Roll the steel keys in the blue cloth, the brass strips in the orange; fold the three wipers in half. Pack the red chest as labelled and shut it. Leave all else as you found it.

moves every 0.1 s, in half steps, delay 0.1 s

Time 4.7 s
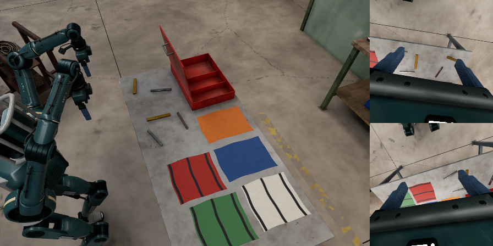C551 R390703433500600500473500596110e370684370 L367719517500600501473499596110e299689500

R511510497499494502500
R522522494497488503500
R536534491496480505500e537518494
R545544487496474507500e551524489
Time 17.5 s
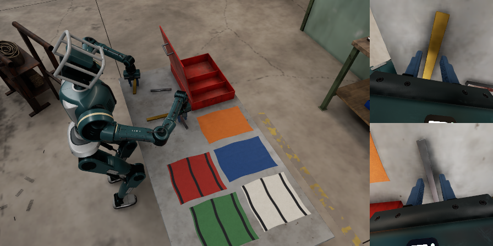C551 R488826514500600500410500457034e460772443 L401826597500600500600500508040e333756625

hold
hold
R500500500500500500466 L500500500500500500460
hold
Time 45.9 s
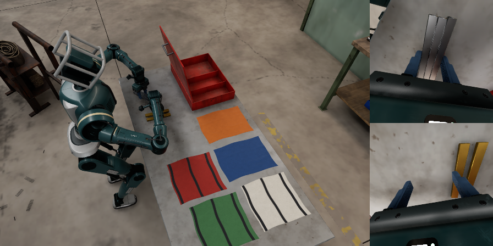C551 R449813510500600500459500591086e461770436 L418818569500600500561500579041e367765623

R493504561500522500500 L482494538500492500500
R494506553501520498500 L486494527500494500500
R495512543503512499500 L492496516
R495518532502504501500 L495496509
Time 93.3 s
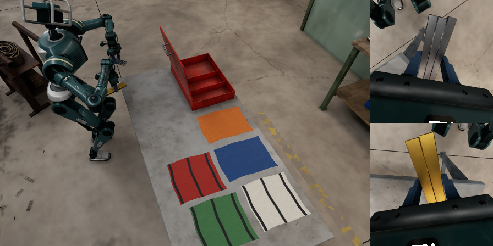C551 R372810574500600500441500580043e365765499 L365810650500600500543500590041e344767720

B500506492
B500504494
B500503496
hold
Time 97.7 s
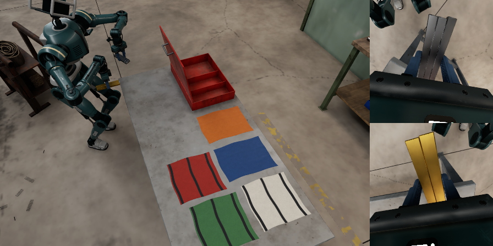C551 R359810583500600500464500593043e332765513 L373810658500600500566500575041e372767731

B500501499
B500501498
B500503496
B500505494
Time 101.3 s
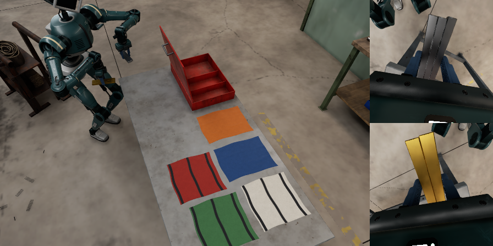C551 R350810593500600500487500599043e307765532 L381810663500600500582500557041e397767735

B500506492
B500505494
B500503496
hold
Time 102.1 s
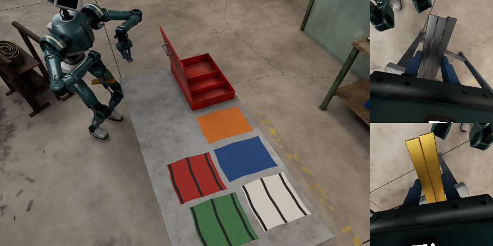C551 R349810594500600500490500600043e304765534 L382810663500600500584500555041e400767735

B500506493
B499507491
R499494501 B499508489
B499509488
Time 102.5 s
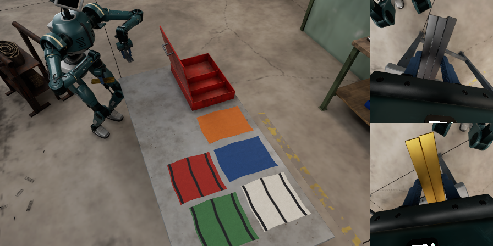C551 R348810596500600500493500600043e302765537 L383810664500600500585500553041e403767734

B499510488
B499510488
B499510487
B499510487
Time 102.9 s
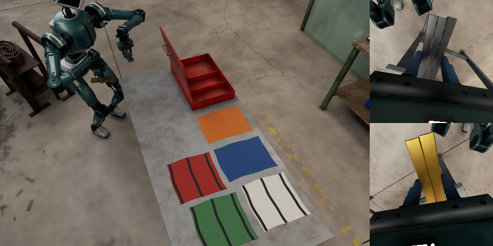C551 R347810598500600500497500600043e299765540 L385810664500600500587500550041e407767734

B499509488
B499509489
B499508489
B500507490
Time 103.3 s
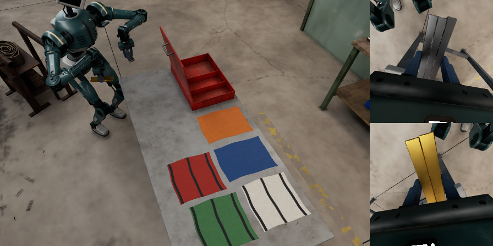C551 R346810600500600500501500600043e296765544 L386810665500600500589500546041e411767734

B500506492
B500505494
B499504496
B499502498
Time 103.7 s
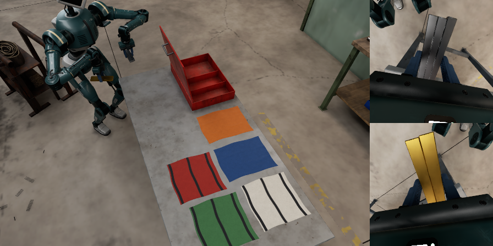C551 R345810601500600500502500600043e294765546 L387810665500600500590500545041e413767734

hold
B500501498
B500503496
B500504494
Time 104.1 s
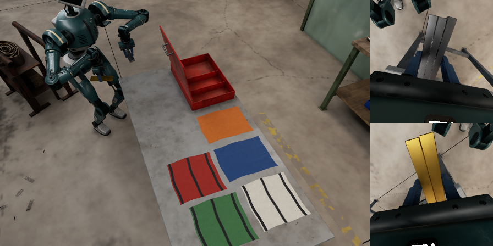C551 R345810601500600500503500600043e293765547 L387810665500600501590500544041e414767734

B500506493
B499507491
B499508490
B499509489
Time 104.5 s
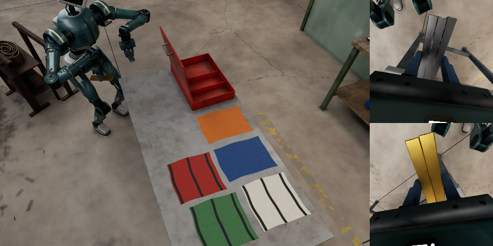C551 R344810603500600500506500600043e291765550 L388810665500600501591500541041e417767733

B499510488
B499510487
B499510487
B499510487
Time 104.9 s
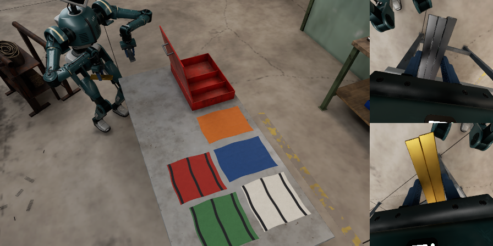C551 R344810605500600500509500600043e289765554 L390810666500600501592500538041e421767732

B499509487
B499509488
B500508489
B500507491
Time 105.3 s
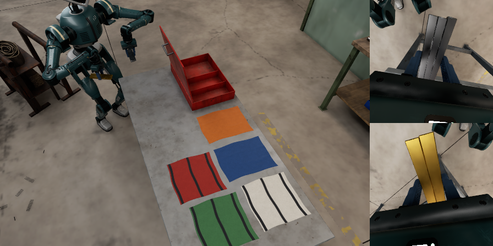C551 R343810606500600500513500599043e286765558 L391810666500600500594500535041e425767731

B499506492
B499505494
B500504496
B500502498
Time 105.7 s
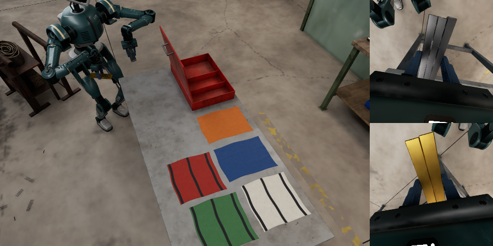C551 R343810608500600500515500599043e285765560 L392810666500600500594500533041e427767731

hold
B500500499
B500502497
B500504495
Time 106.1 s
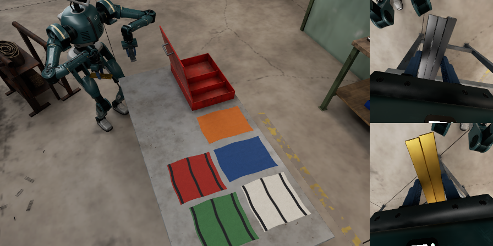C551 R342810608500600500516500599043e284765561 L392810666500600501595500532041e427767731

B499505494
B499505493
B499506492
B499507491
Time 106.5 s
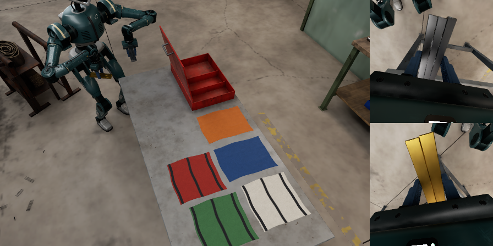C551 R342810609500600500518500598043e283765563 L393810666500600501595500530041e429767730

B499509489
B500510488
B499510487
B499511486
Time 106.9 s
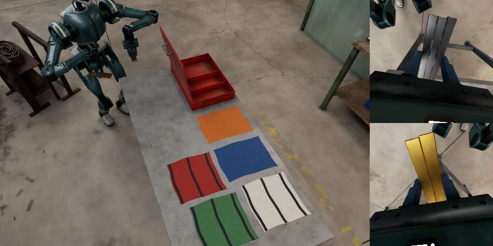C551 R341810611500600500522500598043e281765567 L395810666500600501596500526041e433767729

B499512484
B499513483
B499514482
B499514482
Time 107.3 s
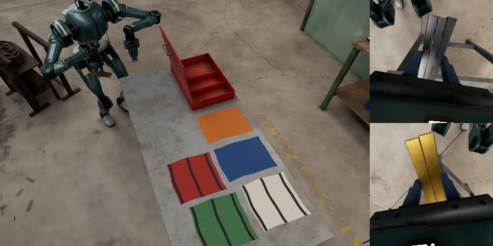C551 R341810614500600500526500596043e278765574 L396810666500600501598500522041e439767727

B498515481
B498515480
B499516480
B499516479
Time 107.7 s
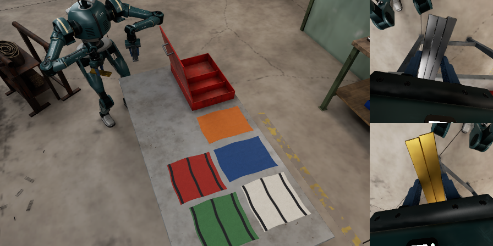C551 R340810618500600500533500594043e275765581 L399810667500600501599500515041e445767724

B499516479
B498517478
B498517478
B499517478
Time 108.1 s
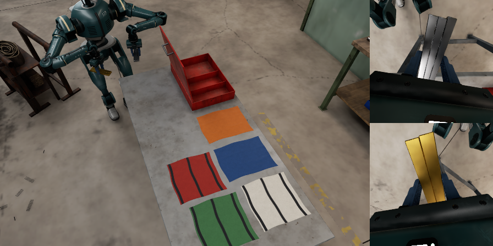C551 R340810622500600500539500592043e272765589 L402810666500600500600500508041e451767721

B499517478
B498517478
B498517478
B499517478
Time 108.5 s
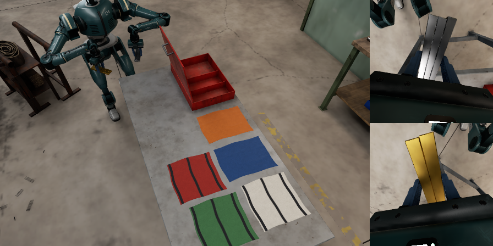C551 R339810626500600500545500590043e270765598 L404810666500600500600500502041e457767717

B499517479
B499516479
B498516480
B498515480
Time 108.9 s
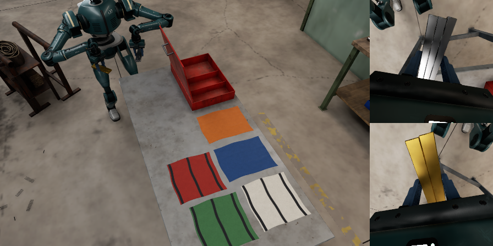C551 R339810629500600500550500586043e268765606 L407810666500600500600500496041e463767713

B499515481
B499514482
B499514483
B499513483
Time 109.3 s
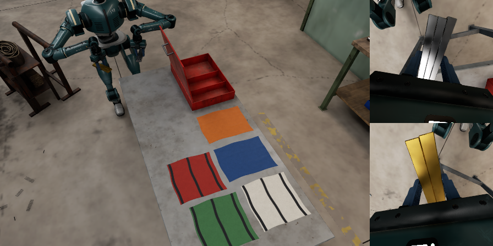C551 R340810633500600500556500583043e267765614 L409810665500600500599500490041e468767709

B499512484
B499511485
B499510487
B499510488
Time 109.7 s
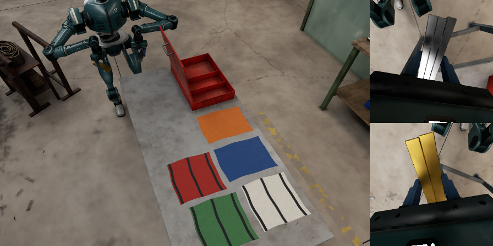C551 R340810635500600500559500581043e267765620 L411810664500600500599500485041e472767706

B499509489
B499507490
B499506492
B500505493
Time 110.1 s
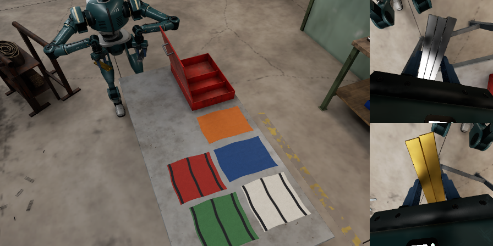C551 R340810637500600500561500579043e267765624 L412810664500600500598500483041e474767704

B500505494
B500504496
B499502498
hold
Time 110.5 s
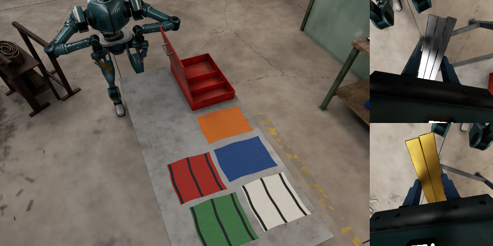C551 R341810638500600500562500578043e267765626 L413810664500600500598500481041e475767703

hold
B500502499
B500504499
B500505500
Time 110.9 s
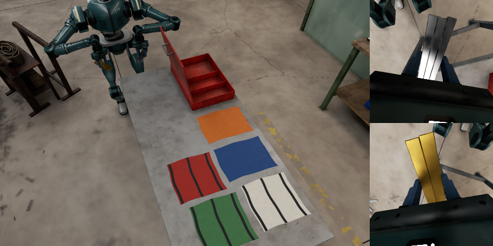C551 R341810638500600500563500578043e267765626 L413810664500600500598500481041e476767703

B500506501
B499508500
B499509500
B499509500
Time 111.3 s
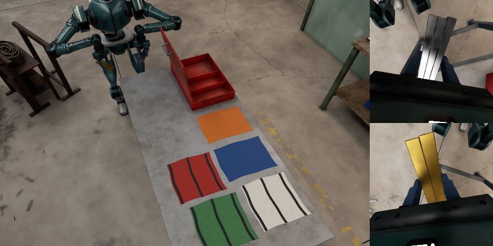C551 R345810640500600500562500578043e270765628 L417810666500600500598500481041e479767704

B499509500
B499510500
B499510500
B499510500
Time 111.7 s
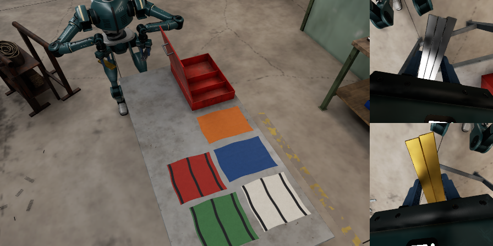C551 R348810642500600500562500578043e274765629 L420810668500600500598500481041e483767706

B499509500
B500508500
B500508500
B499507500
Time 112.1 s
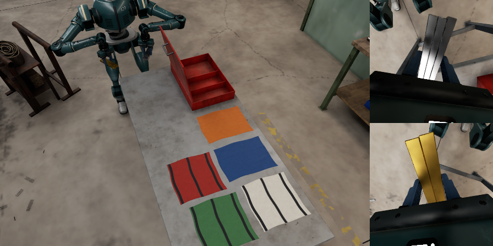C551 R352810643500600500562500578043e278765631 L424810669500600500598500481041e486767708

B499505500
B500503500
B500502500
hold
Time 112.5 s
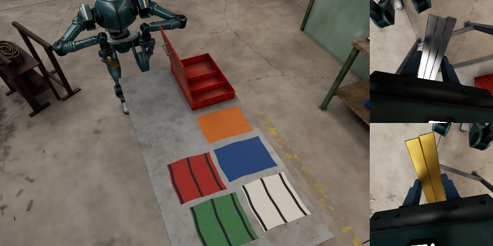C551 R353810644500600500562500578043e279765632 L425810670500600500598500481041e488767709

B500501500
B500503500
B500504500
B499506500
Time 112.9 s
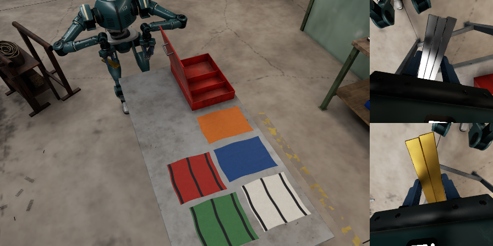C551 R354810644500600500562500578043e280765632 L426810670500600500598500481041e489767709

B499507500
B499508500
B499509500
B499510500
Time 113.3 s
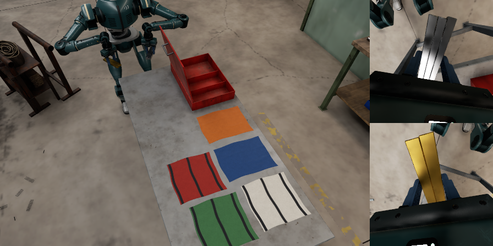C551 R357810646500600500562500578043e283765634 L429810672500600500598500481041e492767711

B499510500
B499510500
B500510500
B500509500
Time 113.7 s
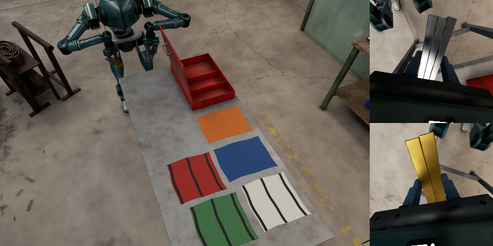C551 R361810648500600500562500578043e288765636 L433810674500600500598500481041e496767713

B499508500
B499507500
B499507500
B500505500
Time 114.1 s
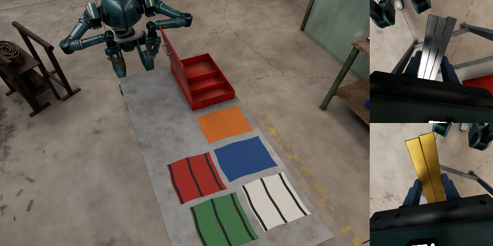C551 R364810649500600500562500578043e291765637 L436810675500600500598500481041e499767714

B500504500
hold
hold
B500501500
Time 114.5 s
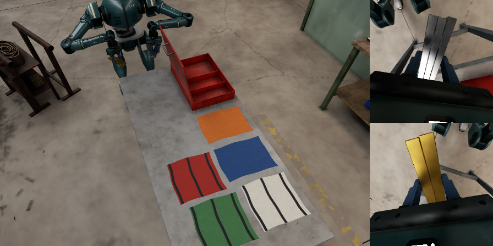C551 R365810650500600500562500578043e292765637 L437810676500600500598500481041e500767714

B499503500
B499505500
B500506500
B500507500
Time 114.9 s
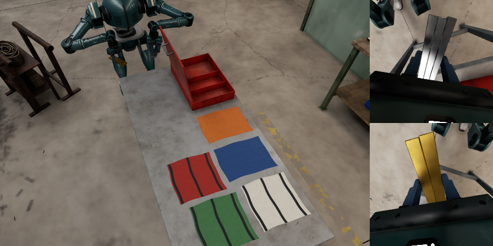C551 R367810651500600500562500578043e293765638 L439810677500600500598500481041e502767715

B499508500
B499509500
B499510500
B499510500
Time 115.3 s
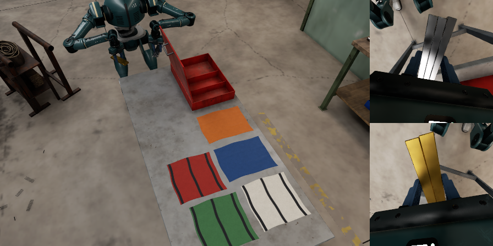C551 R371810652500600500562500578043e297765640 L442810678500600500598500481041e505767717

B499510500
B499509500
B499509500
B499509500
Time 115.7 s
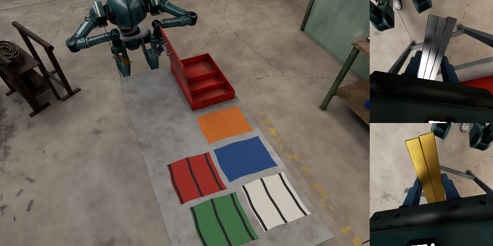C551 R375810654500600500562500578043e301765642 L447810680500600500598500481041e509767719

B500508500
B500506500
B500505500
hold
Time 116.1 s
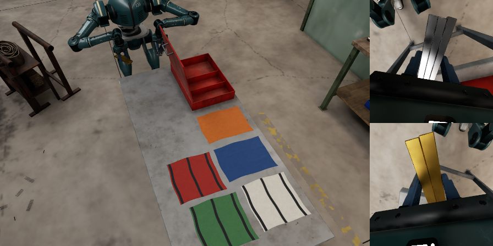C551 R377810655500600500562500578043e303765643 L449810681500600500598500481041e512767720

B499502500
hold
B500501500
B500503500
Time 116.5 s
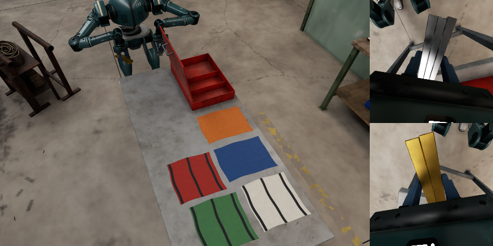C551 R378810656500600500562500578043e304765643 L450810682500600500598500481041e512767720

B500505500
B500506500
B499507500
B499508500
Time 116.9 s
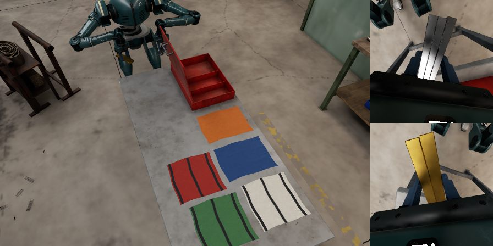C551 R380810657500600500562500578043e306765644 L452810683500600500598500481041e514767721

B499509500
B499510500
B499510500
B499510500
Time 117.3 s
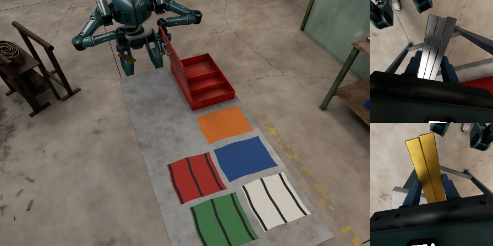C551 R384810658500600500562500578043e310765646 L456810685500600500598500481041e518767723

B499510500
B499509500
B500508500
B500507500
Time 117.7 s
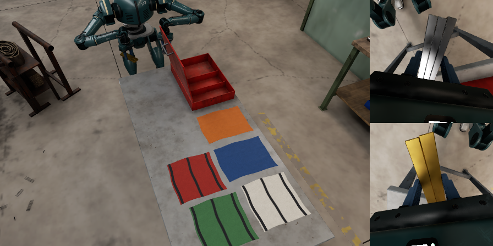C551 R387810660500600500562500578043e314765648 L459810686500600500598500481041e522767725

B499506499
B499505500
B500504500
hold
